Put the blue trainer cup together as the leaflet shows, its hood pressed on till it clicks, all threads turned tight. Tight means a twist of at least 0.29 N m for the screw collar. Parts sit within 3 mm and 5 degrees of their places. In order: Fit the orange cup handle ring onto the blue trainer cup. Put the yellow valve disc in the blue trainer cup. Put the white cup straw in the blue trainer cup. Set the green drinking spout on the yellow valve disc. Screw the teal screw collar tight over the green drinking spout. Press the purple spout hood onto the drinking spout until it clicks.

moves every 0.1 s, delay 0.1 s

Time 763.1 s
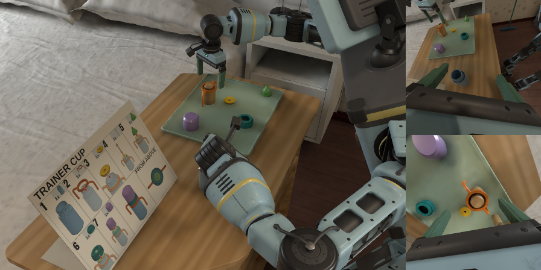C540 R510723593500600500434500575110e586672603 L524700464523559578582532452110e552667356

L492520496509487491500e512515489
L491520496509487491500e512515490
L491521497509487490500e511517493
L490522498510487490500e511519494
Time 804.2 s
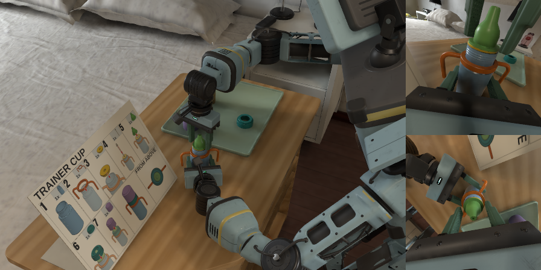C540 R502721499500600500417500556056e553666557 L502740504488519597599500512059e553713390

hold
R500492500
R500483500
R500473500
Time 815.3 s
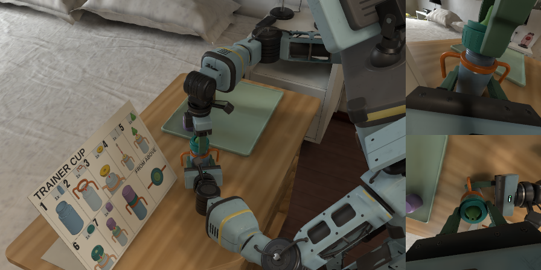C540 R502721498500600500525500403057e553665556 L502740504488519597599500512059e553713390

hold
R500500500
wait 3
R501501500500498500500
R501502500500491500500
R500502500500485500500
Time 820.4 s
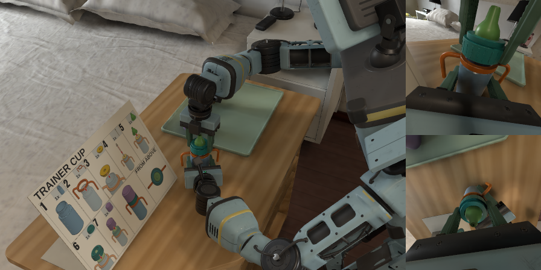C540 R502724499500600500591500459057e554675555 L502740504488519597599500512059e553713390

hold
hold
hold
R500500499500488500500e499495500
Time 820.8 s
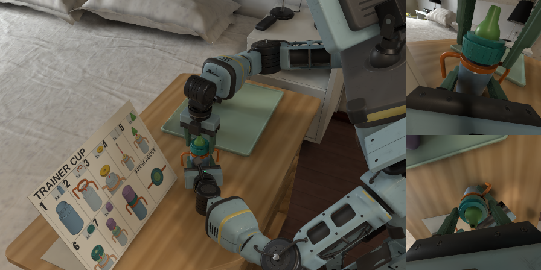C540 R502724499500600500591500459068e554675555 L502740504488519597599500512059e553713390

R500500500500468500500
R500500501500455500500
R500500500500450500500
R499500500500449500500e499494500
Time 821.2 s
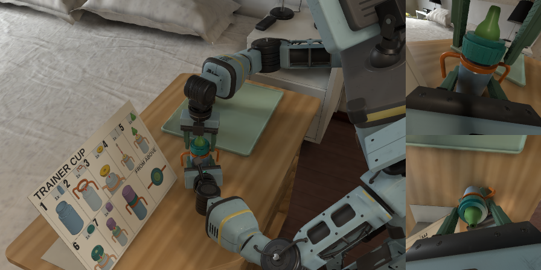C540 R502725499500600500600500507068e554674556 L502740504488519597599500512059e553713390

R499500500500449500500
R500500500500450500500
R500500500501450499500
R500500500501449500500e499494500
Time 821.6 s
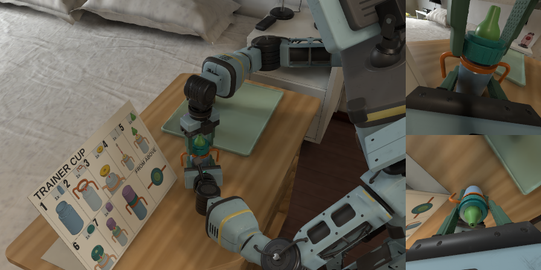C540 R502724498500600500568500573068e554672556 L502740504488519597599500512059e553713390

R500500500500449500500
R500500501500450500500
R500500500500450499500
R499500500500449499500
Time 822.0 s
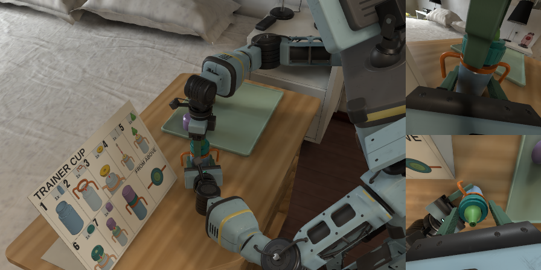C540 R502724499500600500500500600068e553671556 L502740504488519597599500512059e553713390

R499500500500449500500e499495500
R500500500500450500500
R500500500501449500500
R500500500500449500500
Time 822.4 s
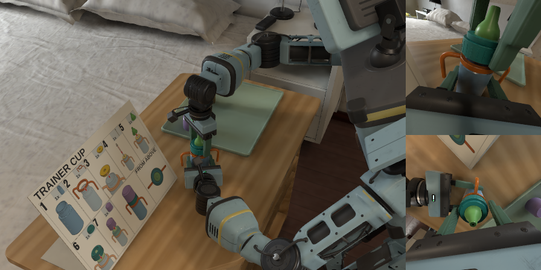C540 R502724499500600500431500572068e553669556 L502740504488519597599500512059e553713390

R500500500500449500500e500496501
R500500500500449500500
R499500500500449500500
R500501500500461500500
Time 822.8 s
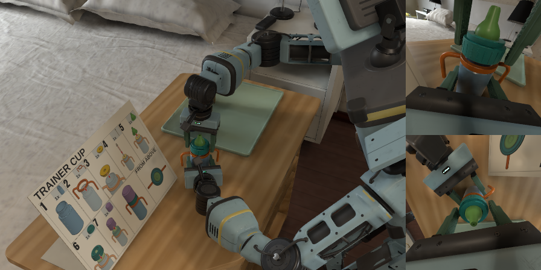C540 R502724498500600500400500505068e553668556 L502740504488519597599500512059e553713390

R500500500500481500500
hold
hold
R500500500501500500487
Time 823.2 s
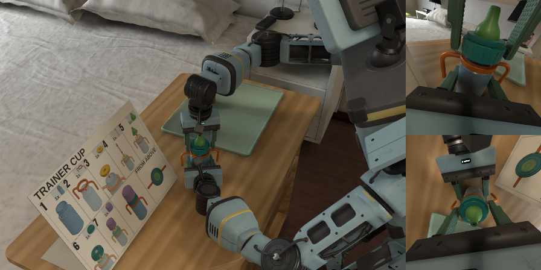C540 R502724498500600500402500479068e553668556 L502740504488519597599500512059e553713390

hold
R499501500500500500500
hold
R500501500500511500500e500497501
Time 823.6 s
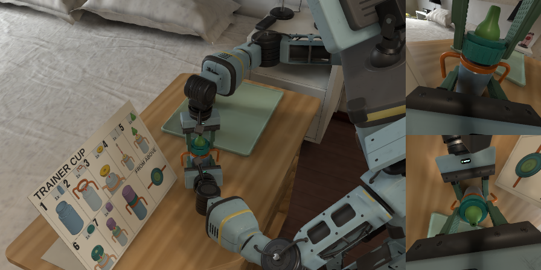C540 R502724498500600500402500479058e553668556 L502740504488519597599500512059e553713390

R500501500500531500495
R500501500500546500500
R500501500499551500500
R500501500499551500500e500502500
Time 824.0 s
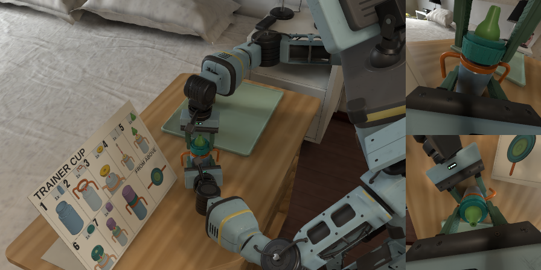C540 R502724498500600500404500527058e553669556 L502740504488519597599500512059e553713390

R500501500500551500500
R500501500500551500500
R500501500500551500500
R500501500500551500500e501501501
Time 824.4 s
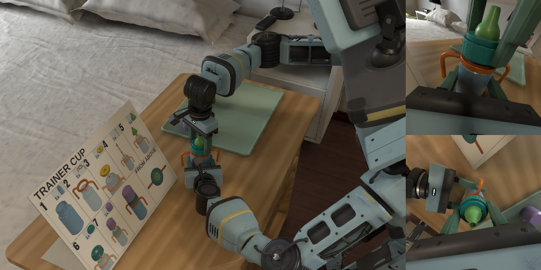C540 R502724498500600500448500586058e553670556 L502740504488519598599500512059e553713390

R500501500500551500500
R500501500500551501500
R500501500500551501500
R500501500500551500500e500503499
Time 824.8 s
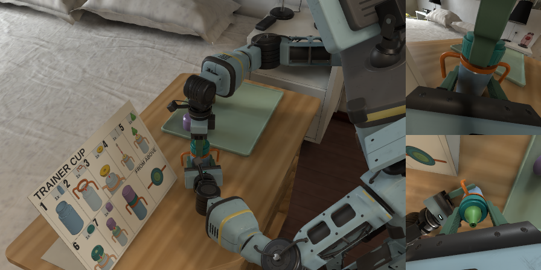C540 R502724499500600500521500598058e554671556 L502740504488519598599500512059e553713390

R500501500500551500500
R500501500500551500500
R500501500500551500500e500502500
R500501500500551500500
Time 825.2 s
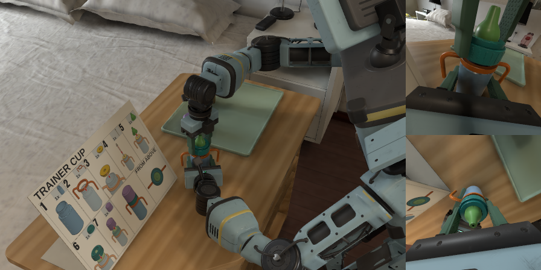C540 R502724499500600500582500557058e554672556 L502740504488519598599500512059e553713390

R500501499500551500500
R500501499500551500500
R500501499500550500500e501503499
R500501500500539500500
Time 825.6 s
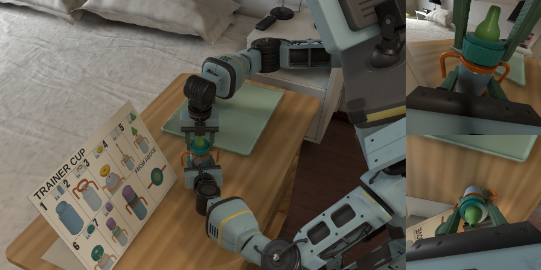C540 R502724499500600500599500485058e554674555 L502740504488519598599500512059e553713390

R500501500500520500500
hold
hold
R500501499500500500510
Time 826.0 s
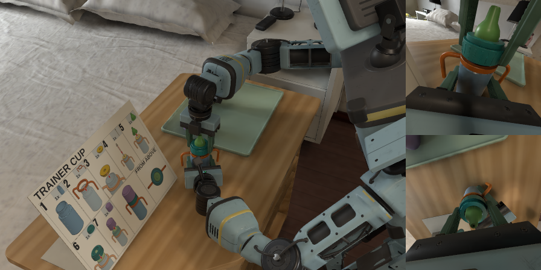C540 R502724499500600500591500459058e554675555 L502740504488519598599500512059e553713390

hold
hold
hold
R500500501500496500500
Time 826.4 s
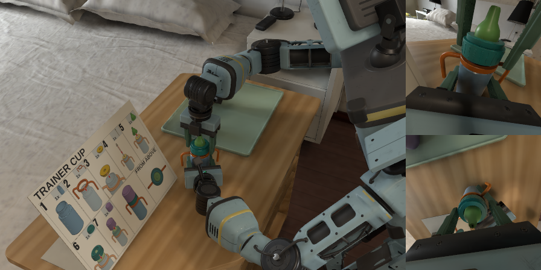C540 R502725498500600500591500459068e554675555 L502740504488519597599500512059e553713390

R500500501500479500500
R499500500500460500500
R499500500500451500500e499494501
R500500500500450500500
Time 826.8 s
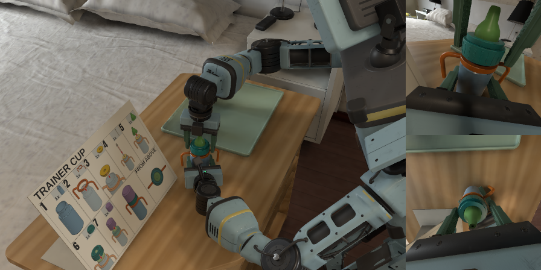C540 R502725498500600500600500498068e554674556 L502740504488519597599500512059e553713390

R500500500500449500500
R500501500500449499500
R499500500500449500500e499494500
R499500500500449500500
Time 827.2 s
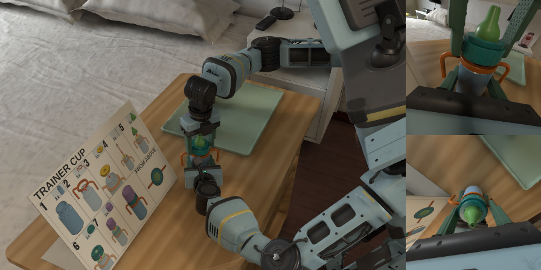C540 R502725498500600500575500567068e554672556 L502740504488519597599500512059e553713390

R500500501500450500500
R500500500500450500500
R500500500501449500500e499495500
R500500500501449500500
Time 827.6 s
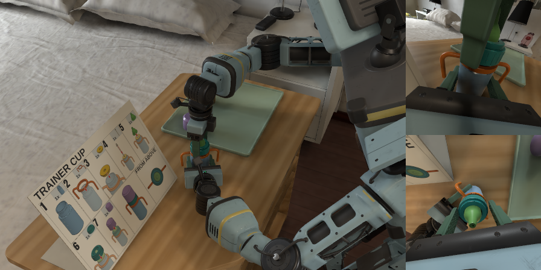C540 R502725499500600500509500600068e553671556 L502740504488519597599500512059e553713390

R500500500500449499500
R499500500500449499500
R499500500500450500500e500495500
R500500500500449500500
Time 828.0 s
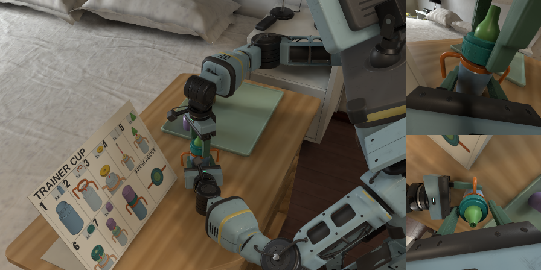C540 R502725498500600500438500578068e553669556 L502740504488519597599500512059e553713390

R500500500500449500500
R500501500500450500500
R499500500500449500500e499496500
R500500500501452500500
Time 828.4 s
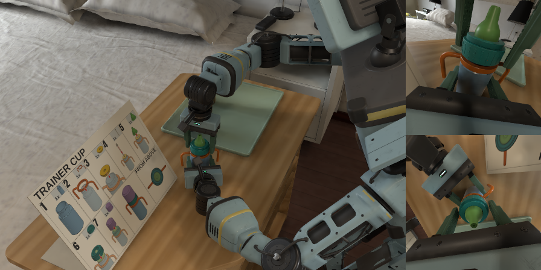C540 R502725498500600500401500515068e553668556 L502740504488519597599500512059e553713390

R500500500501470500500
R500500500500490500500
hold
R500500500500500500487
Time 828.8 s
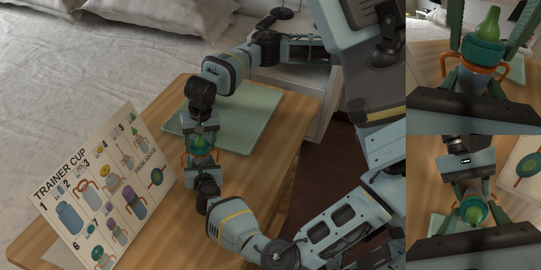C540 R502725498500600500402500479068e553668556 L502740504488519597599500512059e553713390

hold
hold
R500500500500500500494
R500500500500503500500
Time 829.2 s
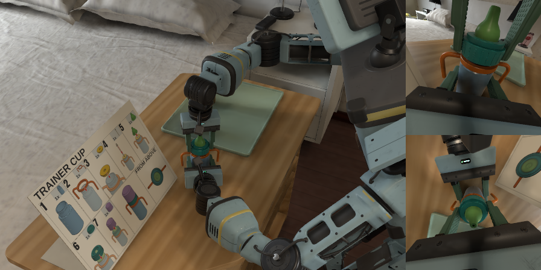C540 R502725498500600500402500479059e553668556 L502740504488519597599500512059e553713390

R500501500500521500500
R500501500500540500500
R500501500500549500500e500501500
R500501500499550500500
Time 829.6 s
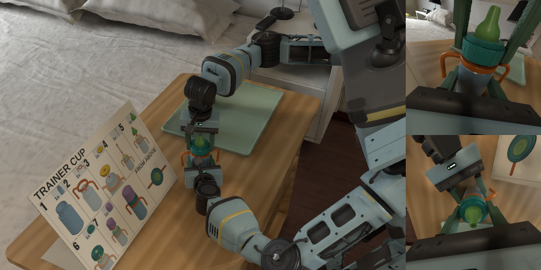C540 R502725498500600500404500526059e553669556 L502740504488519597599500512059e553713390

R500501500499550500500
R500501500500550500500e501502500
R500501500500550500500
R500501500500550500500
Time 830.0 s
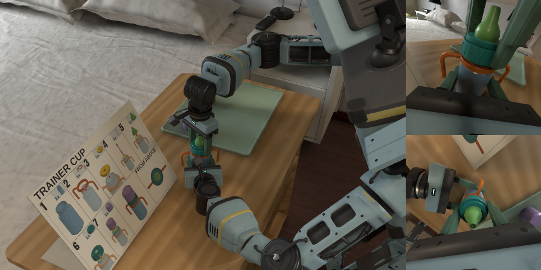C540 R502725498500600500447500585059e553670556 L502740504488519598599500512059e553713390

R500501500499550500500e500502501
R500501500500550500500
R501501500500550500500
R501501500500549501500
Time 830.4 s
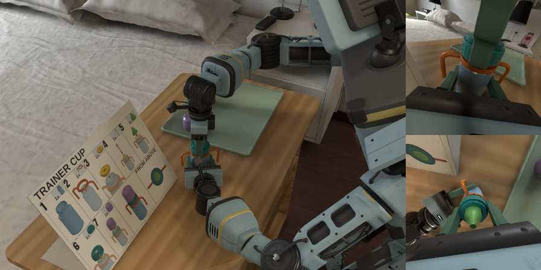C540 R502725499500600500518500598059e553671556 L502740504488519598599500512059e553713390

R500501500500550500500e501503500
R500501499500551500500
R500501499500550500500
R500501499500548501500e501503500
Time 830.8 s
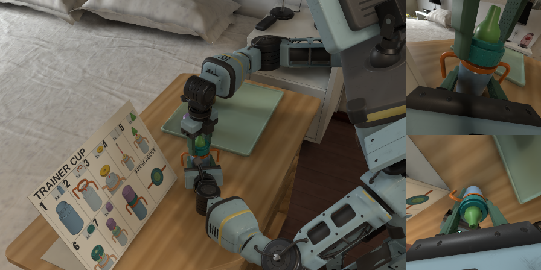C540 R502725499500600500580500560059e554673556 L502740504488518598599500512059e553714390

R500501500500543500500
R500501499500536500500
R500501499500526500500
R500501499500517500500
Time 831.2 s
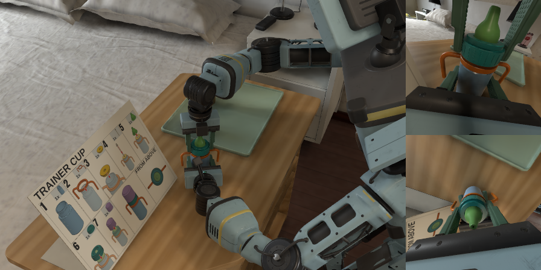C540 R502725499500600500599500512059e554674555 L502740504489518598599500511059e553713390

R500501500500510500500 L499501501
hold
R500501500500502500500
hold
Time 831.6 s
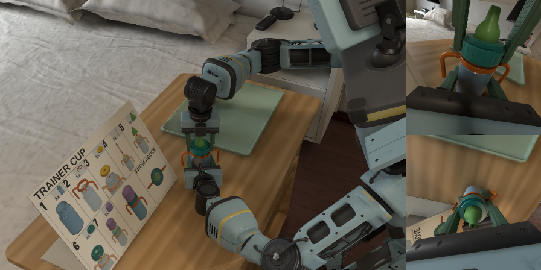C540 R502725498500600500600500504059e554674555 L502740504489519598599500511059e553713390

R500501500500502500500
R499501500500507500500
R499501501500512500500e500498501
hold
R500501501500504500500
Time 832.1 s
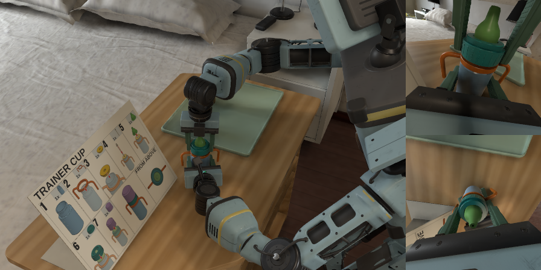C540 R502725498500600500600500494058e554674555 L502740504489519598599500511059e553713390

hold
hold
R500501500500507500500
R500501500500512500500
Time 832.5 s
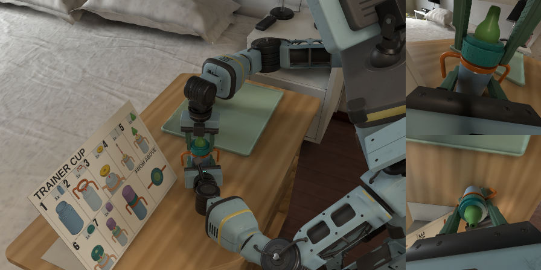C540 R502725498500600500599500490058e554674555 L502740504489519598599500511059e553713390

R500500500500509500500
hold
hold
R499500500500502500518
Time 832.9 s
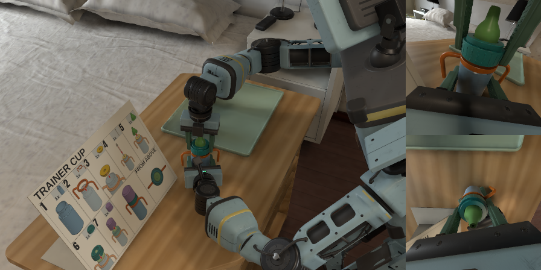C540 R502725498500600500599500484057e554674555 L503740504490519598599500510059e553713390

hold
hold
R500500500
hold
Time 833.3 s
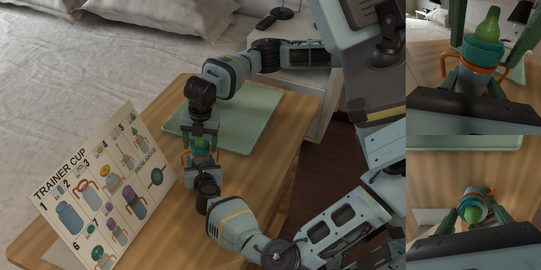C540 R502725498500600500598500482075e554674555 L502740504488519597599500512059e553713390

hold
R500493500
R500483500
R500471500
R500464500
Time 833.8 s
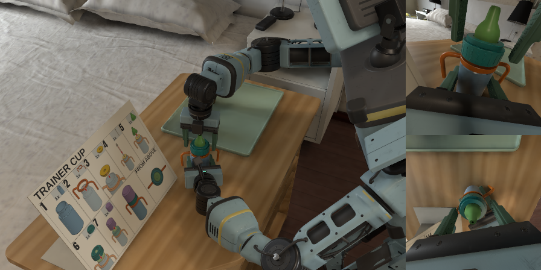C540 R502720499500600500598500482075e553671556 L502740504488519597599500512059e553713390

R499464503
R499471507500499500500e500482505
R497486517500498500500
R496500527
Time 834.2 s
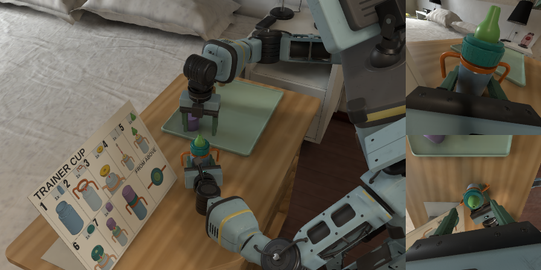C540 R502706501499600500599501483075e553664558 L502740504488519597599500512059e553713390

R495512537500497499500
R493518544500496499500
R493521548500496500500
R493521548500496500500
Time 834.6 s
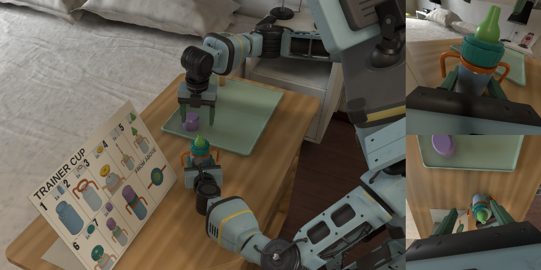C540 R499712517500600500599500488075e557668568 L502740504488519597599500512059e553713390

R493521548500495500500e513506524
R493520547500495500500e512504521
R493520547500496500500e512506518
R493521547500496500500e511507515
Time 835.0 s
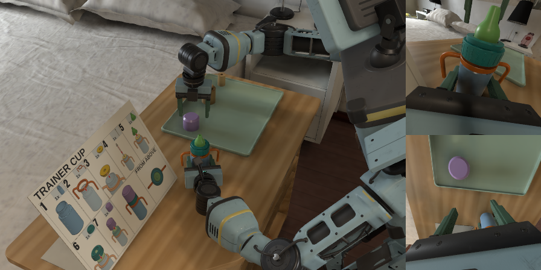C540 R496720538500600500600500495075e562671577 L502740504488519597599500512059e553713390

R494521542500497500500
R495521535500497500500
R497518521
R499514509
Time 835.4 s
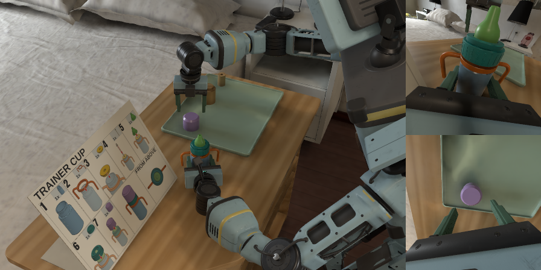C540 R493729554500600500600500499075e565674581 L502740504488519597599500512059e553713390

R499509502
R499504500
hold
hold
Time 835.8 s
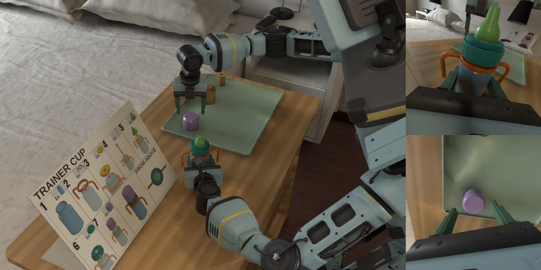C540 R492733555500600500600500499075e565675581 L502740504488519597599500512059e553713390

hold
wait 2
R501506499
R501513499
R501520499
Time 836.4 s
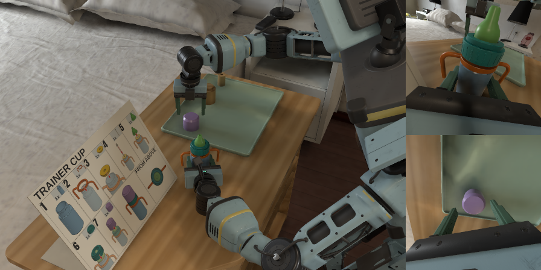C540 R493735555500600500600500499075e565677581 L502740504488519597599500512059e553713390

R500522499
R500519500
R500514501
R500507500
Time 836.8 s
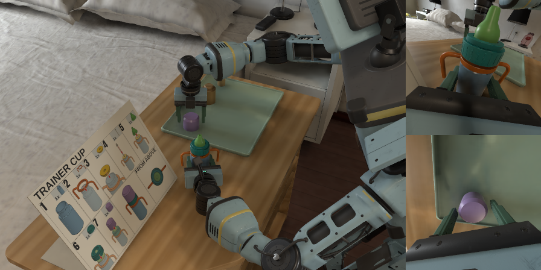C540 R493743555500600500600500499075e566680579 L502740504488519597599500512059e553713390

hold
hold
R500500500500500500472
hold
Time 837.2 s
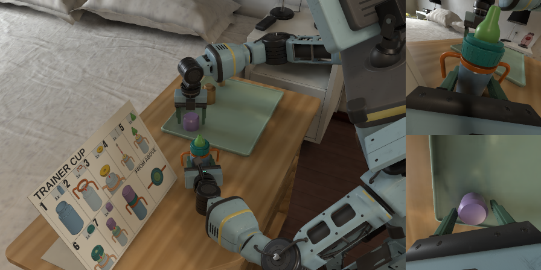C540 R493743555500600500600500499067e566681579 L502740504488519597599500512059e553713390

hold
hold
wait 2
R500492500
R500482497500499500500e499489503
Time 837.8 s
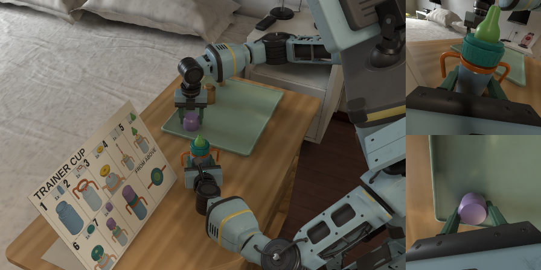C540 R493743555500600500600500499057e566680579 L502740504488519597599500512059e553713390

R501472487500498500500e497485502
R503467477500497500500e495485499
R504465466500496500500
R504465459500495500500
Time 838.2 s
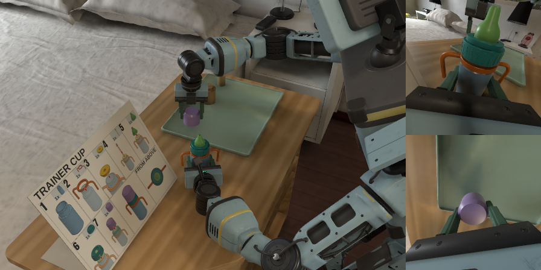C540 R494731548500600500600500503057e564674579 L502740504488519597599500512059e553713390

R505467456500494499500
R505467456500494499500
R506467457500495500500
R506466457500494500500e489483481
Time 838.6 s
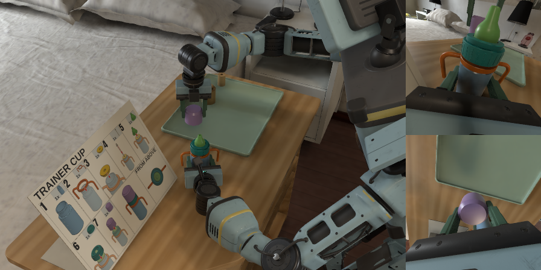C540 R497716529500600500599500511057e559669572 L502740504488519597599500512059e553713390

R505467458500494500500e488480478
R505467458500494500500
R505470459500495500500
R505476462499496500500
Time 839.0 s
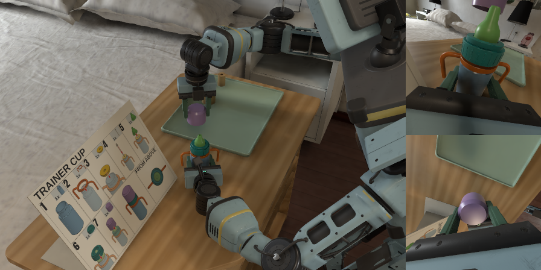C540 R500702511500600501598500520057e554661562 L502740504488519597599500512059e553713390

R504493469499497499500
R502509477500497500500
R501524487500498500500
R500530495500499500500
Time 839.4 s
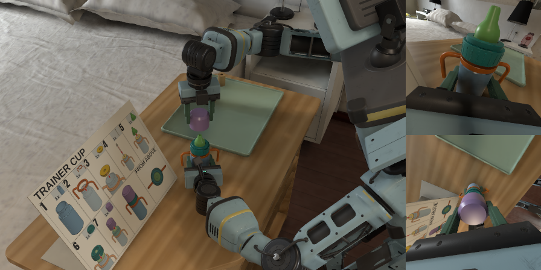C540 R502701499500600500597500525057e552662555 L502740504488519597599500512059e553713390

R500528499500499500500e501512502
R500520500
R500511501
hold
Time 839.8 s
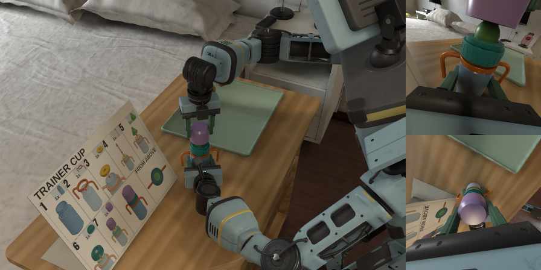C540 R502711498500600500597500526057e553666555 L502740504488519597599500512059e553713390

hold
R500500500
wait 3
R500505500
R500509500500501500500
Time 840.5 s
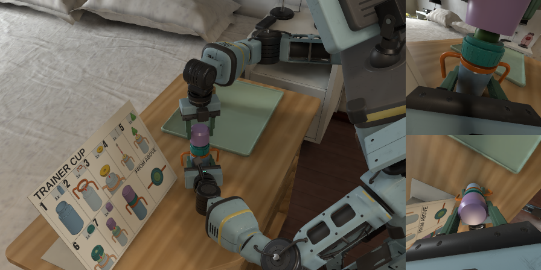C540 R502712498500600500597500526057e553667555 L502740504488519597599500512059e553713390

R500510500500508500500
R500507500500515500500
R500505500500519500500
R499505500500520500500
